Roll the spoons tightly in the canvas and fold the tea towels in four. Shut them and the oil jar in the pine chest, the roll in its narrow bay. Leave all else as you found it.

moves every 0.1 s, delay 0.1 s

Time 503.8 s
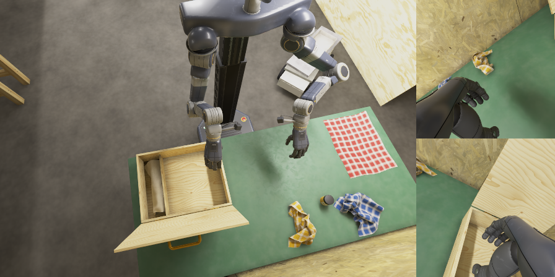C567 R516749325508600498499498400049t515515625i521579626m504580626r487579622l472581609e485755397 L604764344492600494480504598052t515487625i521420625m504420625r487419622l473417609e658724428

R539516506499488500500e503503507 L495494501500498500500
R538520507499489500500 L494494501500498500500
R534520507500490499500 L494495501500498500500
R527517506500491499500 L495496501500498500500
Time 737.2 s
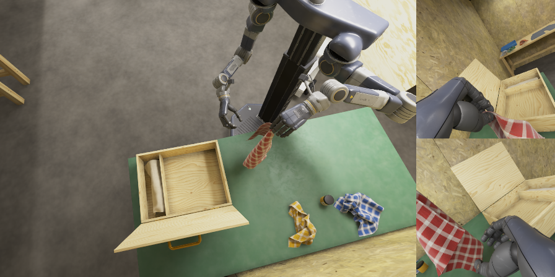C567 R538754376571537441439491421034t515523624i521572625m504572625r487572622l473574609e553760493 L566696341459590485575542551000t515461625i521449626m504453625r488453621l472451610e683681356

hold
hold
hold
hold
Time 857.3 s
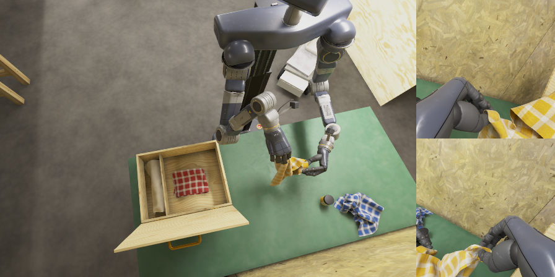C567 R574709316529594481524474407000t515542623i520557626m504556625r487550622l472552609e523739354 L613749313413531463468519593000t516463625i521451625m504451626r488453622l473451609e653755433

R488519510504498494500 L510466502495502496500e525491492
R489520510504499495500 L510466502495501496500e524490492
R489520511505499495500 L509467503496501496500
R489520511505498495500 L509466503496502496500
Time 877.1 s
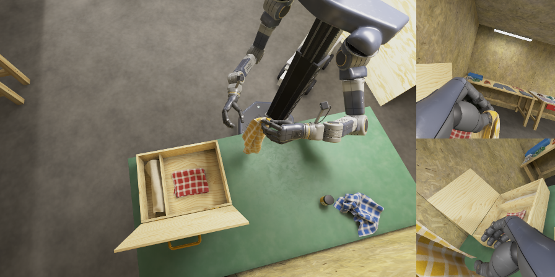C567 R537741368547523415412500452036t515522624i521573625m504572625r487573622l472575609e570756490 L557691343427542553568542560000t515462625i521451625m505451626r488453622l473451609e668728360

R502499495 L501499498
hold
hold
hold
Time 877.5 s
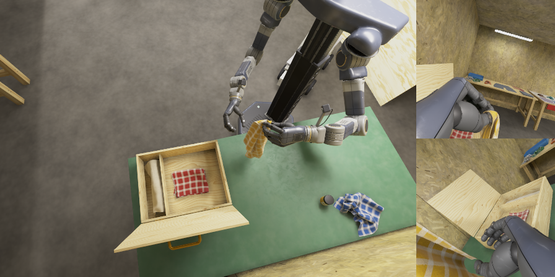C567 R538741364545521413411500454036t515522624i521573625m504572625r487573622l472575609e569756489 L557691341427542553568542560000t515462625i521451625m505451626r488453622l473451609e668728360

hold
hold
L500499502
L499499503
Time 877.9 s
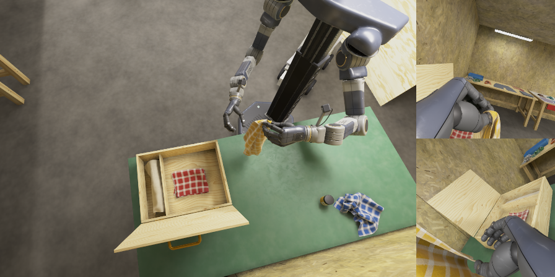C567 R538741364545521413411500454036t515522624i521573625m504572625r487573622l472575609e569756489 L557691341427542553568542560000t515462625i521451625m505451626r488453622l473451609e668728360

hold
hold
hold
hold
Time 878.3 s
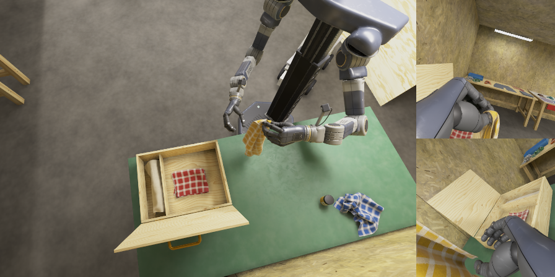C567 R538741364545521413411500454036t515522624i521573625m504572625r487573622l472575609e569756489 L557691342427542553568542560000t515462625i521451625m505451626r488453622l473451609e668728360

hold
hold
R500499501
hold
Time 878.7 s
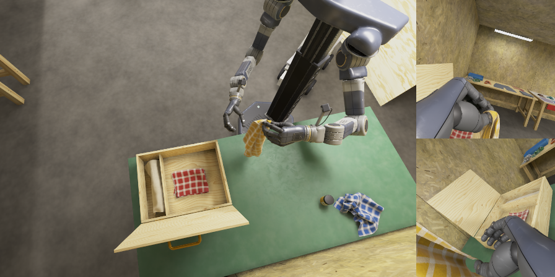C567 R538741364545521413411500454036t515522624i521573625m504572625r487573622l472575609e569756489 L557691342427542553568542560000t515462625i521451625m505451626r488453622l473451609e668728360

hold
hold
hold
hold
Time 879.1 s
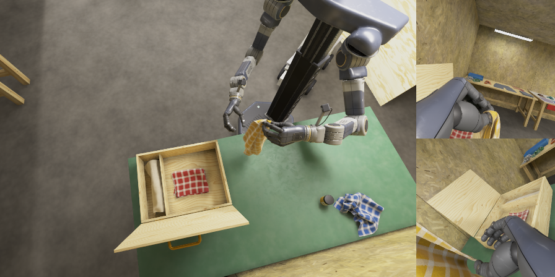C567 R538741364545521413411500454036t515522624i521573625m504572625r487573622l472575609e569756488 L557691342427542553568542560000t515462625i521451625m505451626r488453622l473451609e668728360

hold
hold
hold
hold
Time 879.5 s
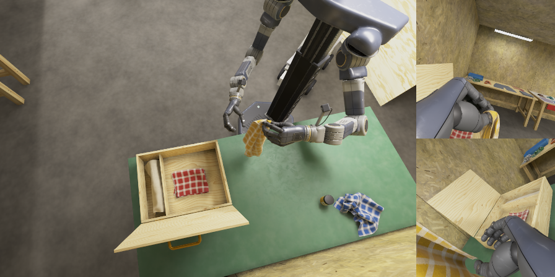C567 R538741364545521413411500454036t515522624i521573625m504572625r487573622l472575609e569756488 L557691342427542553568542560000t515462625i521451625m505451626r488453622l473451609e668728360

hold
hold
hold
hold
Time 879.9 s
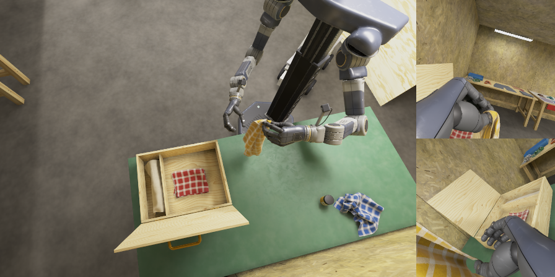C567 R538741364545521413411500454036t515522624i521573625m504572625r487573622l472575609e569756488 L557691342427542553568542560000t515462625i521451625m505451626r488453622l473451609e668728360

hold
hold
hold
hold
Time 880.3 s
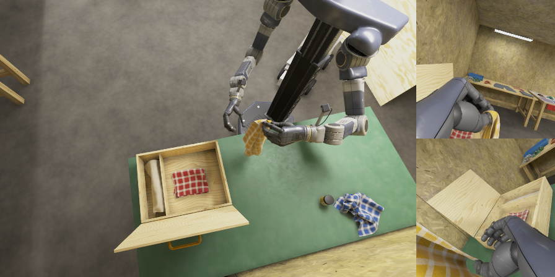C567 R538741364545521413411500454036t515522624i521573625m504572625r487573622l472575609e569756488 L557691342427542553568542560000t515462625i521451625m505451626r488453622l473451609e668728360

hold
hold
hold
hold
hold
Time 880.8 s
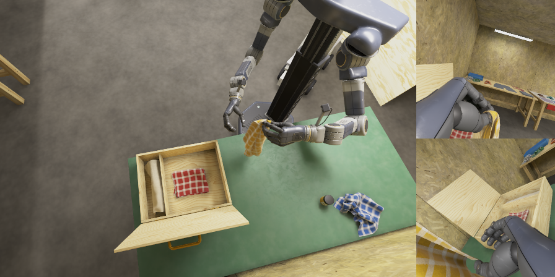C567 R538741364545521413411500454036t515522624i521573625m504572625r487573622l472575609e569756488 L557691342427542553568542560000t515462625i521451625m505451626r488453622l473451609e668728360

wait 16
R503501497t500501500i500499500m500499500r500499500l500499500
R505502492t501505500r501498500l500498500
R506502490t500502500i500498500m500498500
R506502490t501506499i499498500r500498500l500498500
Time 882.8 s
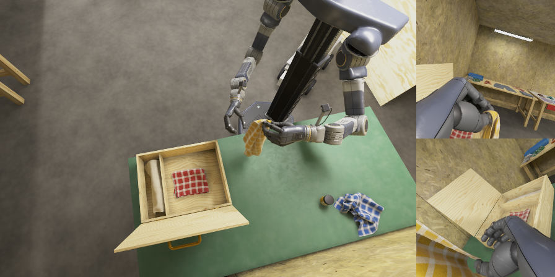C567 R539742360545521413411500454032t515525624i521572625m504571625r488571621l472573609e568756487 L557691342427542553568542560000t515462625i521451625m505451626r488453622l473451609e668728360

R506502491t500499500i500498500m500498500
R506503491t500505499m500499500r500498500l500498500
R505503491t500499500i500498500m500498500
R505502491499501500500t500504500m500499500r500498500l500498500
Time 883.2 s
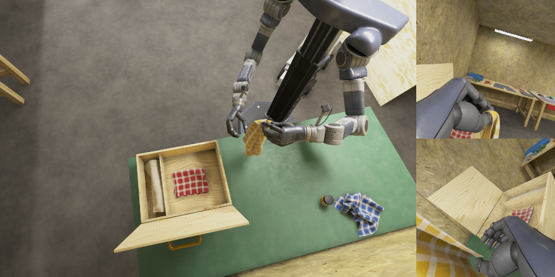C567 R542744356545521413411500453027t515527624i521570625m504570625r487569621l472571609e567755485 L557691342427542553568542560000t515462625i521451625m505451626r488453622l473451609e668728360

R505502491499502499500t500499501i500498500m500498500
R506503491t500503500i500498500r500498500l500498500
R506503491499501500500t500499500i500498500m500498500r500499500
R506502491499502500500t500506499i500498500
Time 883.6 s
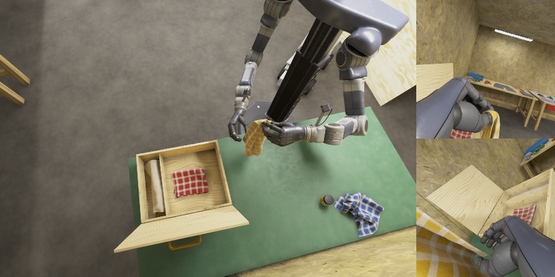C567 R544745351544520412411500455023t515529624i521567625m504567625r488567621l472569610e567755481 L557691342427542553568542560000t515462625i521451625m505451626r488453622l473451609e668728360

R504500495t500499500i500499500
hold
hold
hold
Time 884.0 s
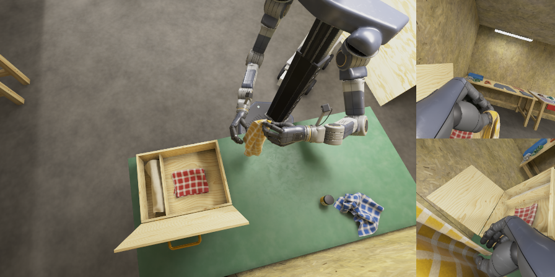C567 R545745349543519412410500457023t515528624i521566625m504567625r487567621l472569610e569755479 L557691342427542553568542560000t515462625i521451625m505451626r488453622l473451609e668728360

R500500502
hold
Rt500503500i500496500m500495500r500495500l500494500
hold
Rt500503500i500496500m500495500r500495500l500494500
Rt500503500i500496500m500495500r500495500l500494500
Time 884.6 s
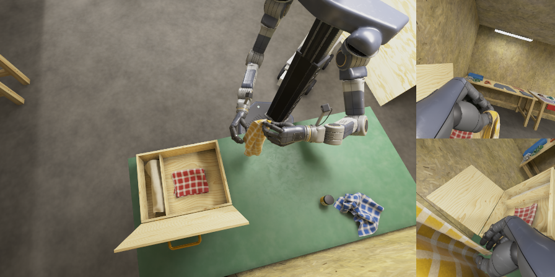C567 R545746349543519412410500457017t515530624i521563625m504562625r487563621l472564610e569755479 L557691342427542553568542560000t515462625i521451625m505451626r488453622l473451609e668728360

Rt500503500i500496500m500495500r500495500l500494500
Rt500503500i500496500m500495500r500495500l501494500
Rt500503500i500495500m500495500r500495500l501494500
Rt499503500i500496500m500495500r500495500
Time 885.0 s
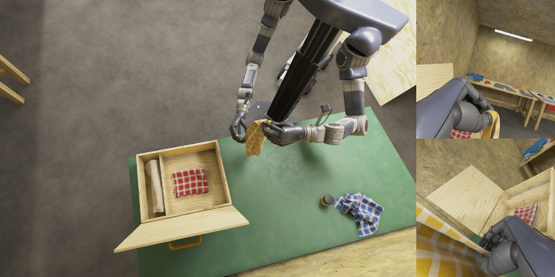C567 R545746349543519412410500457009t516534624i521558625m504557625r487557622l472557610e569755479 L557691342427542553568542560000t515462625i521451625m505451626r488453622l473451609e668728360

Rt499503500i500495500m500495500r500495500
Rt500504500i500495500m500496500r500496500
Rt500504500i500495500m500495500r500495500l500495500
Rt500504500i500495499m500495500r500495500
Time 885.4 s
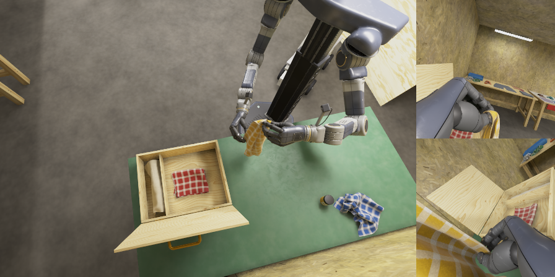C567 R545746349543519412410500457000t515537624i521552626m504551626r487551622l473552610e569755479 L557691342427542553568542560000t515462625i521451625m505451626r488453622l473451609e668728360

Rt500505500i500494499
Rt500506500
Rt500506498i499496499m500497498
Rt501515495i498491497m501494497
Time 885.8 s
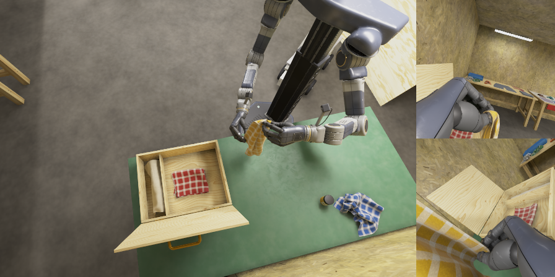C567 R545746349543519412410500457000t515537626i522551626m504549627r487547622l473549610e569755479 L557691342427542553568542560000t515462625i521451625m505451626r488453622l473451609e668728360

Rt502523491i498486495m501492496
Rt503525490i498486494m501492496
hold
hold
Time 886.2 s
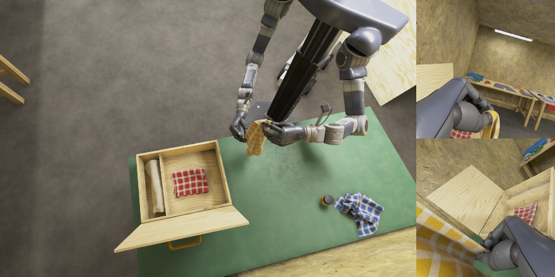C567 R545746349543519412410500457000t514538625i519549625m504548626r487547622l473549610e569755479 L557691342427542553568542560000t515462625i521451625m505451626r488453622l473451609e668728360

hold
hold
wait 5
R500498502 L501500502
R500495505502499502500 L502503499500500499500
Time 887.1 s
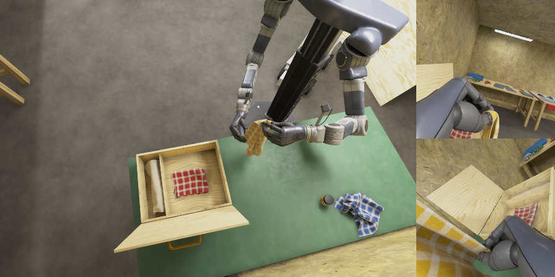C567 R545746349543519412410500457000t513538625i517550625m503549626r487547622l473549610e569755479 L557691342427542553568542560000t515462625i521451625m505451626r488453622l473451609e668728360

R500490510505498504500 L503507494501501498500
R499485516508498507500 L504512489502501498500
R499481520511497509500 L504516486502501497500
R499479521512497509500 L505518485502501497500
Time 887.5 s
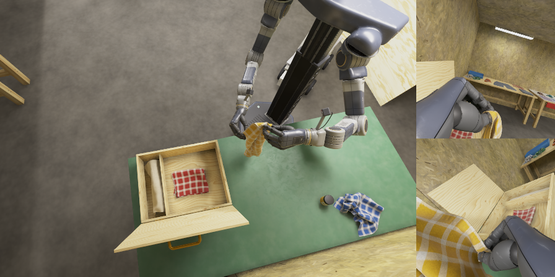C567 R545742353543528414411498455000t513538625i517550625m503549626r487547622l473549610e568755480 L558695339428543554569540561000t515462625i521451625m505451626r488453622l473451609e668728360

R499479521512497510500 L505518485502501497500
R499479520512496510500e485494494 L505518485503501496500
R499479518512496509500 L505519487503501496500
R501478514511497510500 L504519491503501497500
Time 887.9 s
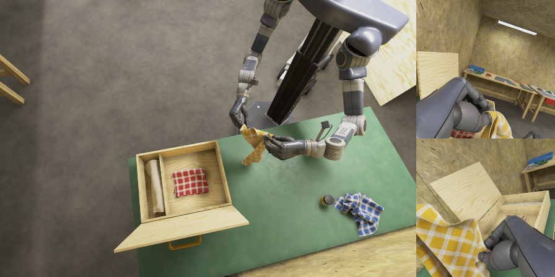C567 R544734362541549423414494450000t513538625i517550625m503549626r487547622l473549610e564754479 L561703331431544557572534561000t515462625i521451625m505451626r488453622l473451609e667729361

R502477511511498511500 L504520494503501497500e500500500
R503476509511498511500 L504521496503502497500e501500500
R503476507511498511500 L504521497503501497500
R503476505511498511500 L503522499503501497500
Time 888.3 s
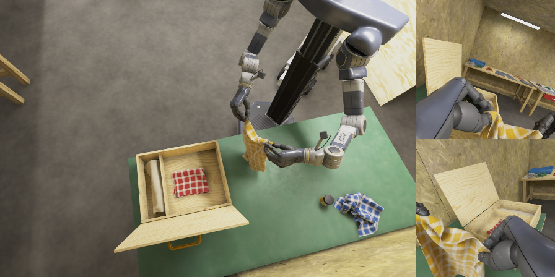C567 R545725367534567434417489445000t513538625i517550625m503549626r487547622l473549610e557749472 L562712328434544561575527561000t515462625i521451625m505451626r488453622l473451609e667729361

R503475504510498512500 L503522500503501496500
R503475503510499512500 L502521501504502497500
R505475502510499511500 L501520503504502497500
R506475500509498512500 L500520506504501497500
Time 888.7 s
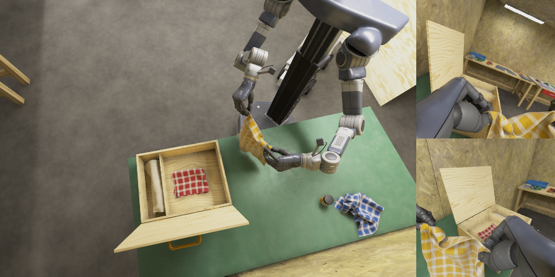C567 R545714369521583448421483441000t513538625i517550625m503549626r487547622l473549610e548737458 L564723327438543565577520561000t515462625i521451625m505451626r488453622l473451609e666732363

R506475497507497513500 L499520510505501496500
R507474494506496514500 L498519514506502496500e500503503
R507474492505496514500 L497518516506502496500
R508475491505496514500 L496518517506502496500
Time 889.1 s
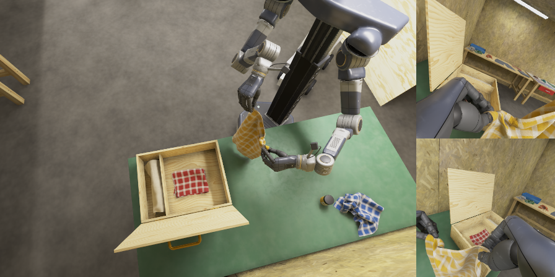C567 R548704367505591458428475435000t513538625i517550625m503549626r487547622l473549610e544725448 L563732331442541570579510560000t515462625i521451625m505451626r488453622l473451609e667734365

R508476491505496514500 L496518517506502496500
R507480492503497511500 L497514514505501497500
R505485495502498508500 L498510511503501497500
R503492499 L498505507
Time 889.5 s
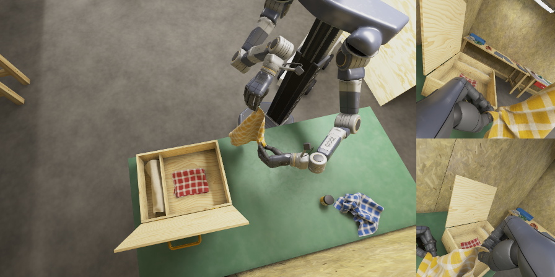C567 R550695363491593464436467431000t513538625i517550625m503549626r487547622l473549610e544716442 L562739337445538574581502559000t515462625i521451625m505451626r488453622l473451609e666737368

R501497501500499501500
hold
hold
L501499501
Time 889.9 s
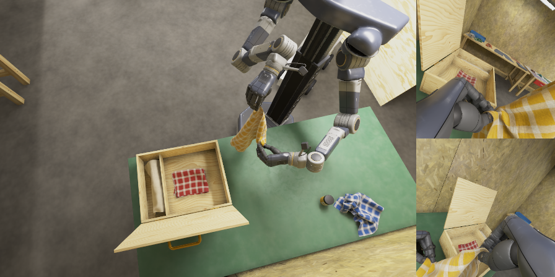C567 R550694362488593465438466429000t513538625i517550625m503549626r487547622l473549610e544714441 L561740338446538575581500558000t515462625i521451625m505451626r488453622l473451609e666737368

R500499502
hold
R499499503e496498502 L501499501
hold
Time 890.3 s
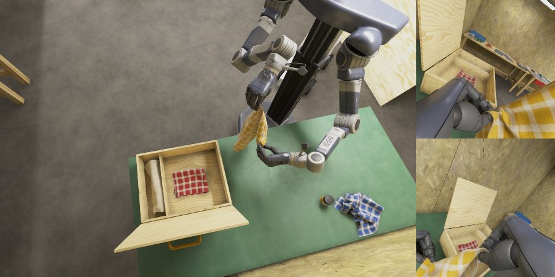C567 R550694362489593465438466429000t513538625i517550625m503549626r487547622l473549610e543714441 L562740338446538575581500558000t515462625i521451625m505451626r488453622l473451609e666737368

hold
hold
hold
hold
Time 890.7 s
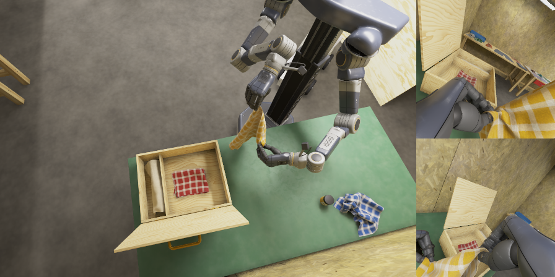C567 R550693362489593465438466429000t513538625i517550625m503549626r487547622l473549610e543714442 L562740338446538575581500558000t515462625i521451625m505451626r488453622l473451609e666737368

hold
hold
Lt502478491i499511495m500506496r500499500l499499500
Lt501488495i499503498m500500498r500495500l499495500
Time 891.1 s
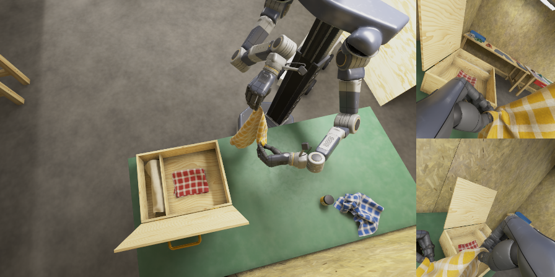C567 R550693362489593465438466429000t513538625i517550625m503549626r487547622l473549610e543714442 L562740338446538575581500558000t515462625i521451625m505451626r488453622l473451609e666737368

Lt500499498i499493500m500493499r500491500l499491500
Lt499504500i499492500m500491500r500489500l500490500
Li499492499m500492500r500493500l501494500
Li500495500m500496500l501496500
